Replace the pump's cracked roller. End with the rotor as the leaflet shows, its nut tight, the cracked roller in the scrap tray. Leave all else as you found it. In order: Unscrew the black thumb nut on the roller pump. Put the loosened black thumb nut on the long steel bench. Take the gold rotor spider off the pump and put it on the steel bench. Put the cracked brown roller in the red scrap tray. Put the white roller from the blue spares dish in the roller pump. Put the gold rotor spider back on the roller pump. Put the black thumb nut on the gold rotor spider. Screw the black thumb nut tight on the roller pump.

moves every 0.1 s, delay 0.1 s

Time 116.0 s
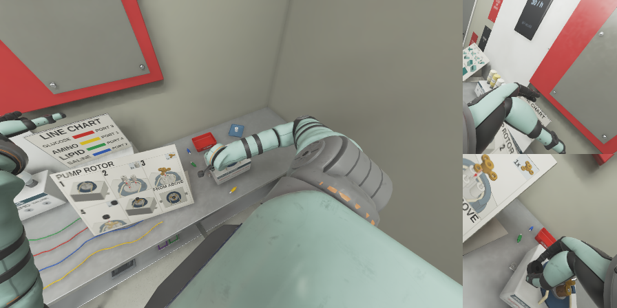C552 R473647345500600500454500589013t513521604i512556606m506537553e554588342 L400548314507522597600492494081t513510603i518411604m503411605e407597228 E455552

R488537481t501514496i502485495e482527485
R490534484500501500500t501513497i502487496e484522486
R493527488
R496521492
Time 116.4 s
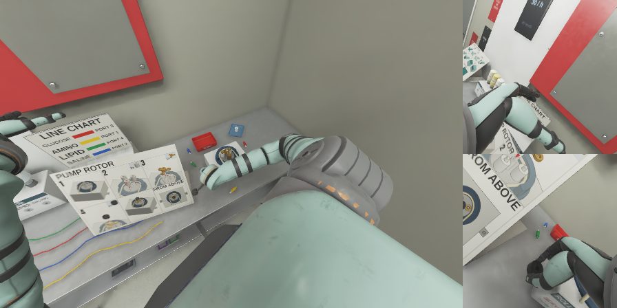C552 R468663338500600500455500589013t513521605i512556605m506537553e547598336 L400547314507522597600492494081t513510603i518411604m503411605e407597228 E455552

R498517495t501514496i502486496
R499515497
R500513498
R500510499t501515496i502485496
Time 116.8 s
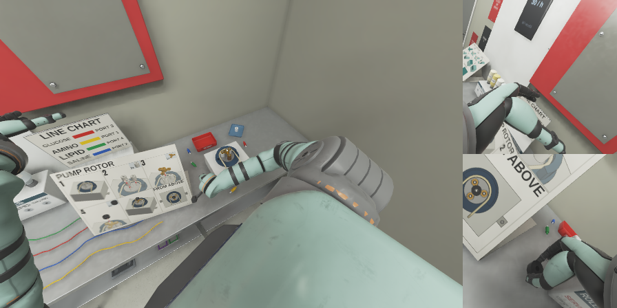C552 R467671336500600500455500589013t513521604i512556605m506537553e546601333 L400547314507522597600492494081t513510603i518411604m503411605e407597228 E455552

Rt501517495i503484495
R500500499
Rt501515496i503485495
R501499499
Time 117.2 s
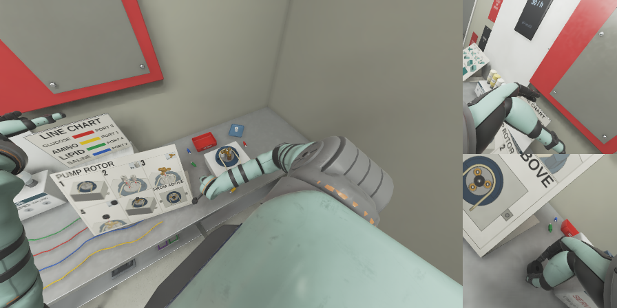C552 R467674336500600500455500589013t513521604i513556606m506537553e545602332 L400547314507522597600492494081t513510603i518411604m503411605e407597228 E455552

hold
Rt502517496i502483495
Rt502517495
hold
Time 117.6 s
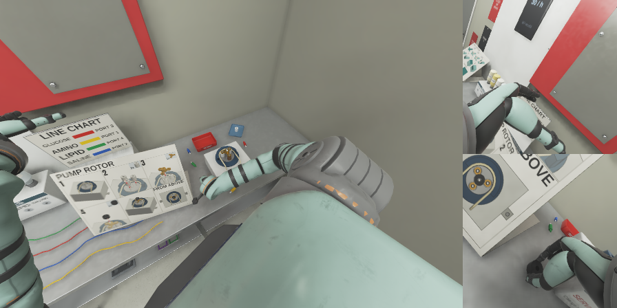C552 R467674336500600500455500589013t513521605i513556606m506537553e545602332 L400547314507522597600492494081t513510603i518411604m503411605e407597228 E455552

Rt501512497i501489497
Rt500503499i500497499
Rt500499500i500501500
R500498499t500498500
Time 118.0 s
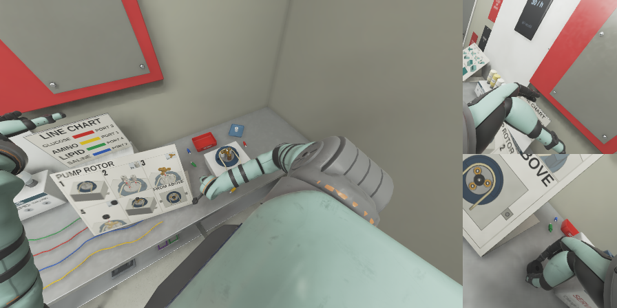C552 R467674336500600500455500589015t513520604i513557606m506537553e545602332 L400547314507522597600492494081t513510603i518411604m503411605e407597228 E455552

Rt500498500i501501500
Rt500498500i501502500
Rt500494500i500507500m500499502
Rm500500505
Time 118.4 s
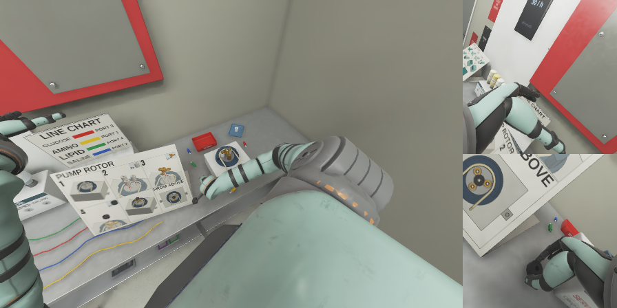C552 R467674336500600500455500589019t513517605i514560606m506537553e545602332 L400547314507522597600492494081t513510603i518411604m503411605e407597228 E455552

Rt499497500m500500505
Ri499501499m500500505
Rm500500505
hold
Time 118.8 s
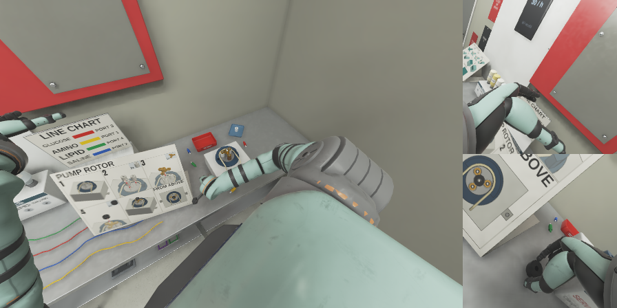C552 R467674336500600500455500589024t513514605i513564605m506537559e545602332 L400547314507522597600492494081t513510603i518411604m503411605e407597228 E455552

hold
hold
R500495499m500500501
R500487499e501495504
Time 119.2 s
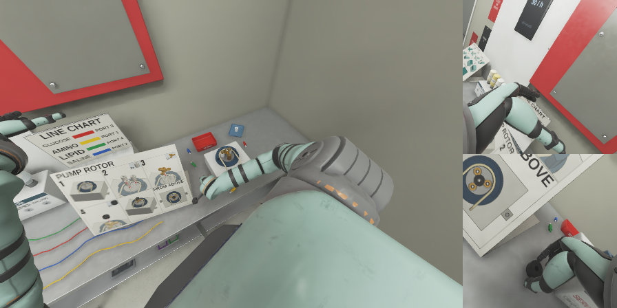C552 R467673336500600500455500589024t512514605i513564605m506537562e545602333 L400547314507522597600492494081t513510603i518411604m503411605e407597228 E455552

R501479500501501501500e504493506
R503472501501503502500e508493505
R507466504501508505500e514495502
R513461509503515510500e521497498
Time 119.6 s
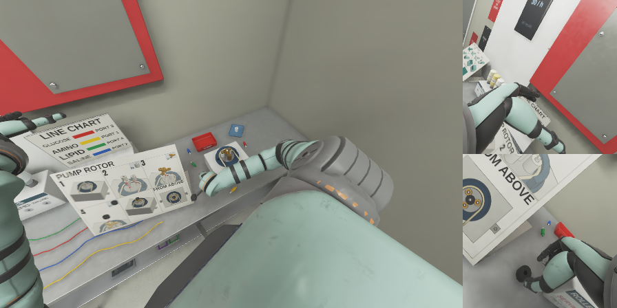C552 R469662337496600501461497592024t512514605i513564605m506537562e550599335 L400548314507522597600492494081t513510603i518411604m503411605e407597228 E455552

R518460513505522514500e525500492
R522460516506527517500e526504486
R524463518507529518500e525508481
R523472518507530519500e521517471
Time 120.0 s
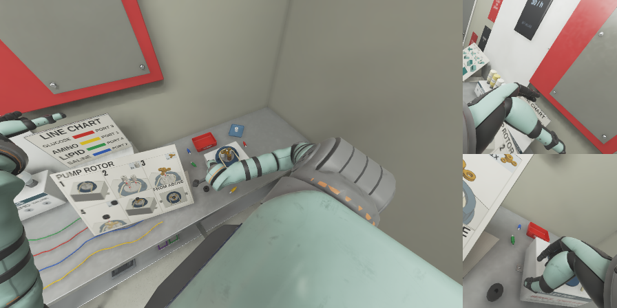C552 R476645345474596514500486599024t512514605i513564605m506537562e561600330 L400548314507522597600492494081t513510603i518411604m503411605e407597228 E455552

R523479518507531520500e516529454
R524485519507532520500e509535441
R524490518508532520500e498534436
R524493518508532519500e487531436
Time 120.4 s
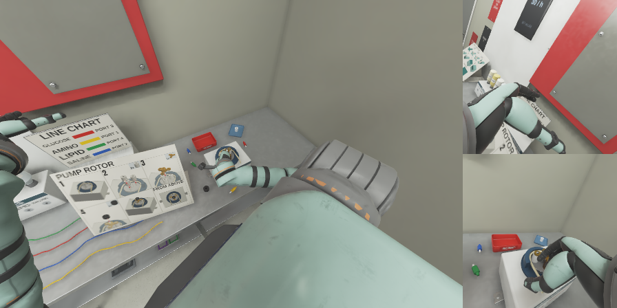C552 R486637355458583537549486586024t512514605i513564605m506537562e566613307 L400547314507522597600492494081t513510603i518411604m503411605e407597228 E455552

R523496517507530518500e478525441
R520499515507527516500e474518452
R516499512506523513500e475512465
R512499508505517510500e482507480
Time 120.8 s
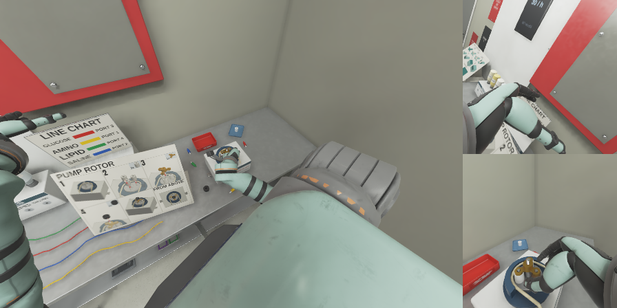C552 R494636363459569560581496559024t512514605i513564605m506537562e556621286 L399548314507522597600492494081t513510603i518411604m503411605e407597229 E455552

R508499505503511507500e489503490
R504499502
R502499500501502501500
hold
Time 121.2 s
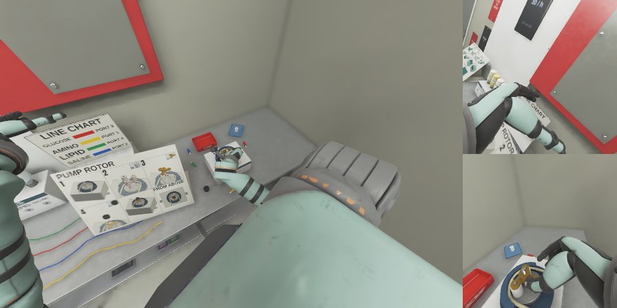C552 R496636365461564566586500551024t512514605i513564605m506537562e554622284 L400548314507522597600492494081t513510603i518411604m503411605e407597228 E455552

hold
hold
R498503503
R496507508
R495509510
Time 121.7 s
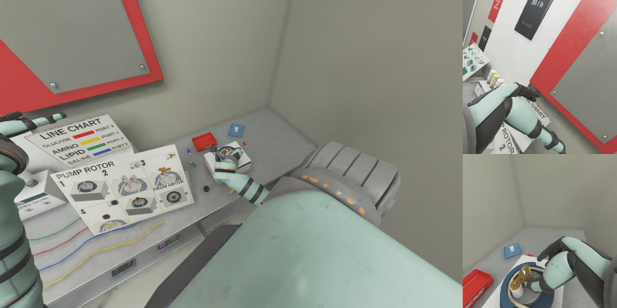C552 R496638366461564566586500550024t512514605i513564605m506537562e552622285 L399548314507521597600492494081t513510603i518411604m503411605e407597228 E455552

R495510510
R496509508
R497506506
R499502503
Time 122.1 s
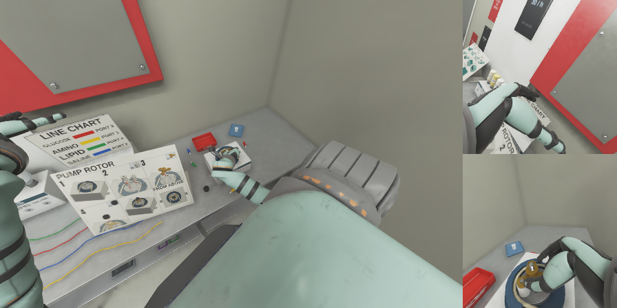C552 R493642370461564566586500550024t512514605i513564605m506537562e550622288 L400548314507522597600492494081t513510603i518411604m503411605e407597228 E455552

R500500500
hold
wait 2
R499499499t500506500i500495500
Rt500511500i500490500
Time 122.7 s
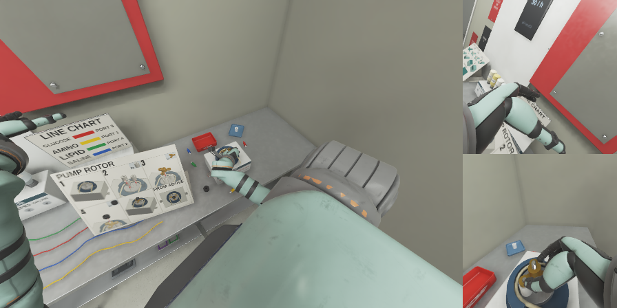C552 R493643371461564566586500550024t512514605i513564605m506537562e550622289 L400548314507521597600492494081t513510603i518411604m503411605e407597228 E455552

Rt500512500i500489500
R500499499t500503500i500498500
Rt501505499i501495499m500500498
Rt501509497i502490497m500500497
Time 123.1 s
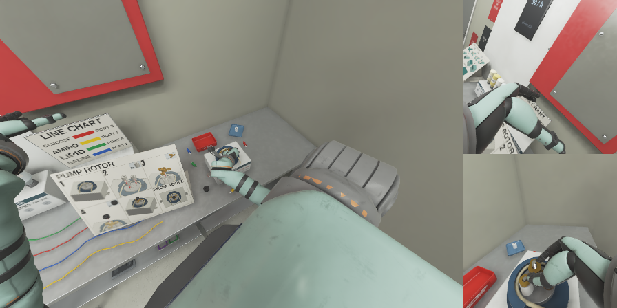C552 R493643371461564566586500550012t513523605i512557605m506537562e550622289 L400548314507522597600492494081t513510603i518411604m503411605e407597228 E455552

Rt501510497i502489497
Rt501511497i502488497m500500497
Ri501488497m500500497
R501496499
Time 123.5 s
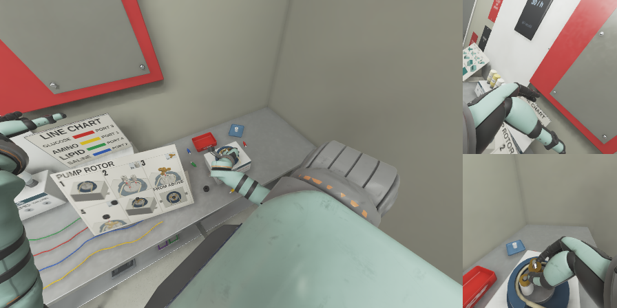C552 R493643371461564566586500550010t513524604i514556605m506537559e550622288 L399548314507522597600492494081t513510603i518411604m503411605e407597228 E455552

R501489499m500500497e501500503
R500480499
R502473499
R506470500m500500498
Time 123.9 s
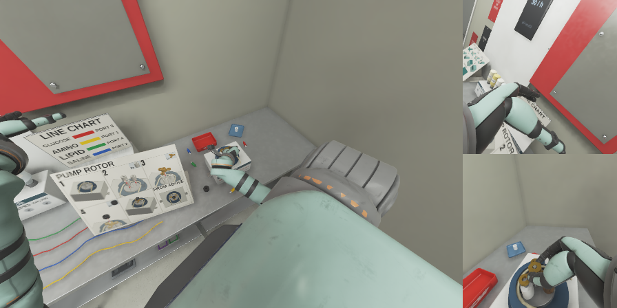C552 R493637371461564566586500550010t513524604i513555605m506537556e549622289 L400547314507522597600492494081t513510603i518411604m503411605e407597228 E455552

R520478503e510498501
R534488507500501500500e520497496
R543496509500502500500m500501498e522496489
R547502509e521496484
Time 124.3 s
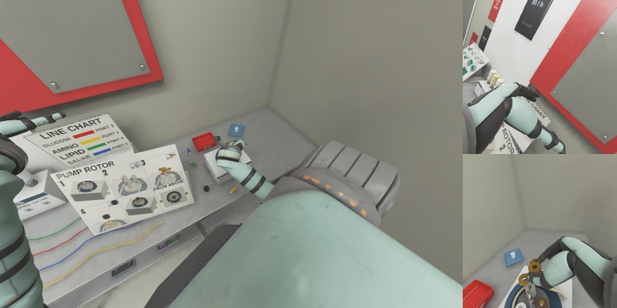C552 R504630374462565566587500550010t513524604i513555605m506537554e556621286 L400547314507521597600492494081t513510603i518411604m503411605e407597228 E455552

R547510509501502499500
R544519508501503499500
R538527507e519494489
R533534506500501500500e512495489
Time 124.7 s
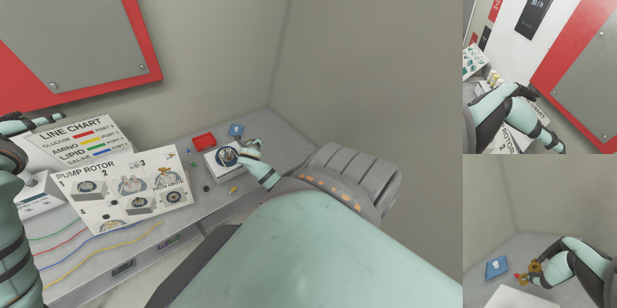C552 R523637379464564568588500547010t513524604i513555605m506538552e566618281 L399547314507522597600492494081t513510603i518411604m503411605e407597228 E455552

R528539505500501500500e504498489
R525541504e496501490
R521539502500501500500e493503493
R518536501e496502499
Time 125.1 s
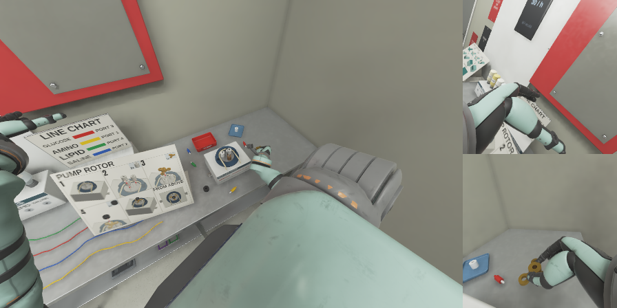C552 R535655382465564568589500546010t513524604i513555605m506538552e567618277 L399548314507522597600492494081t513510603i518411604m503411605e407597228 E455552

R514529501500501500500e498501503
R509522501e495502503
R505518500
R502516499
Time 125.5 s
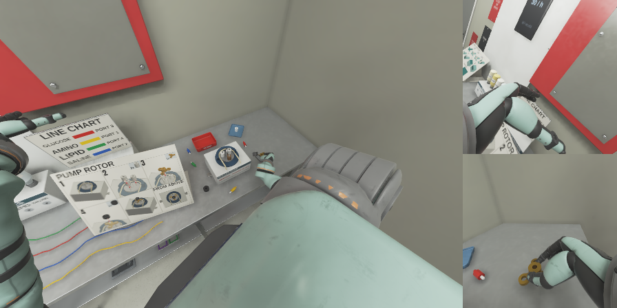C552 R541668383465564568589500545010t513524604i513555605m506538552e565619279 L399548314507522597600492494081t513510603i518411604m503411605e407597228 E455552

R501513499
R500510499
R500506498
hold
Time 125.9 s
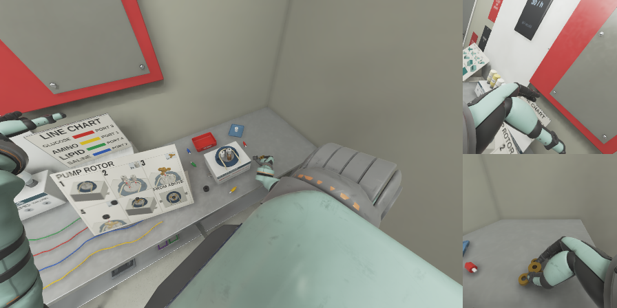C552 R541674383465564568589500545010t513524604i513555605m506538552e563620280 L399548314507522597600492494081t513510603i518411604m503411605e407597228 E455552

R500499499t500511497
hold
hold
Rt500508498i502492498
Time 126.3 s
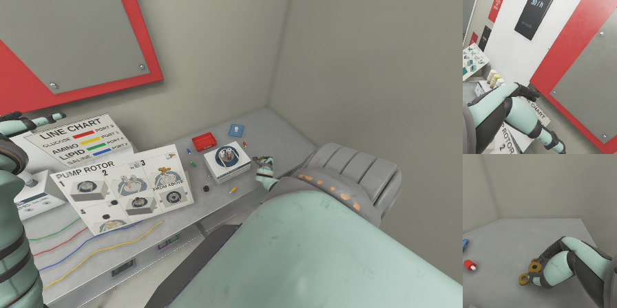C552 R541674383465564568589500545010t513524604i513555605m506538552e563620280 L399548314507522597600492494081t513510603i518411604m503411605e407597228 E455552

Rt500503499i501497499
Rt500499500i500501500
Rt500499500i499501500
Rt500498500i499502500
Rt500498500i500502500
Rt500494500i500506500m500499502
